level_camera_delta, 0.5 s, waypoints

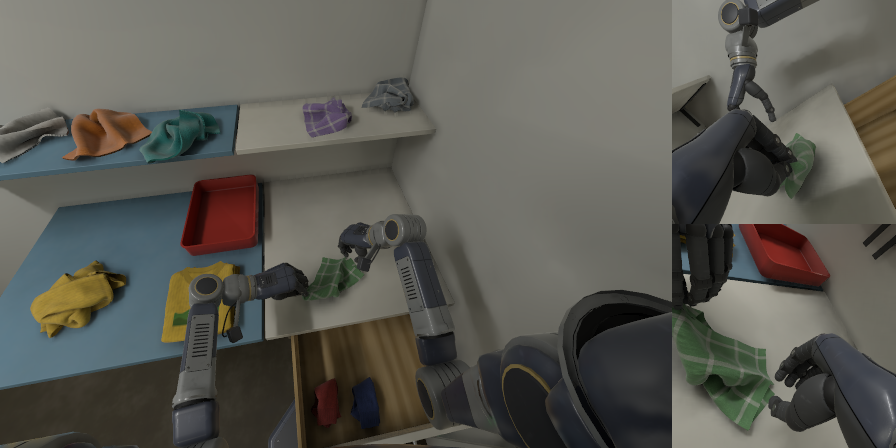R 46 635 376, 1 100 0, -77 0 64, 19, tips 15 30 124, 21 64 125, 4 65 125, -12 66 122, -28 68 109. L -89 652 274, 47 86 17, -81 50 -30, 0, tips 13 -46 121, 22 -49 125, 4 -46 125, -13 -47 122, -28 -49 109. Base. Head -10 52. Camera 1490, 0 79 61, 100 0 0

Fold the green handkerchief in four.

R438529523500470501503t500498501i500502500m500500500r500501500l500500500 L500500500500500500501t507469481i497523487m501511494r500500500l500500500 B500500500
